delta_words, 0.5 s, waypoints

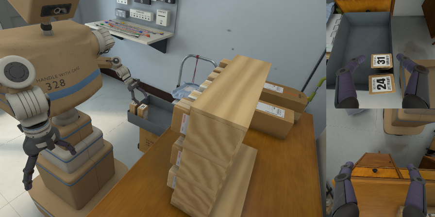R -291 509 371, 0 100 0, 50 0 87, 126, tips 0 -74 146, 0 74 147. L -82 739 1121, 62 72 -32, -47 1 -88, 75, tips 0 47 146, 0 -45 147. Base. Camera 915, 5 58 81, 100 -8 0

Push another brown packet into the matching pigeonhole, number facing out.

R right 0 tipaway 0t500500500i500500500 L right 2 down 54 near 1 open 1t500500500i500500500 B500500500
